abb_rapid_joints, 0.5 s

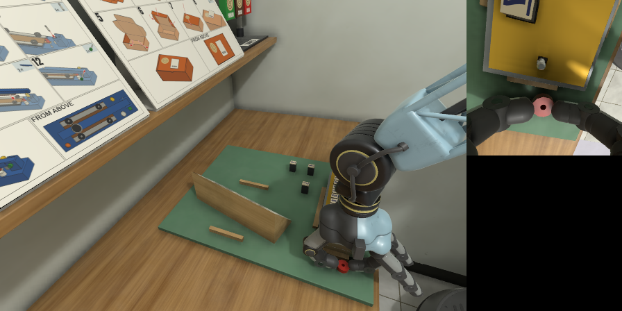R joints -53 59 -40 106 -123 -42 -31, 642 245 21, -4 -1 -100, -99 -16 4, 17, tips 0 -23 157, 30 118 162, 0 18 158, -30 117 164. Torso joints 626. Camera 696 589 511, 37 -74 -56, -91 -40 -8
MoveAbsJ [-52.9,58.6,-40.3,105.6,-122.7,-41.6,-31.1], vmax, fine, tool0;
g_MoveTo 17.2;
Set_thumb [0.0,-22.8,157.3];
Set_index [30.3,118.4,162.2];
Set_middle [0.0,17.7,158.5];
Set_ring [-30.3,117.0,163.6];
Set_torso [625.7];

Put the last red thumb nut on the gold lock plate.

MoveAbsJ [-53.2,57.9,-40.9,105.9,-123.2,-42.1,-30.9], vmax, fine, tool0;
g_MoveTo 1.5;
Set_thumb [0.0,-19.8,156.3];
Set_index [30.3,108.3,169.6];
Set_middle [0.0,14.9,158.0];
Set_ring [-30.3,111.8,167.0];
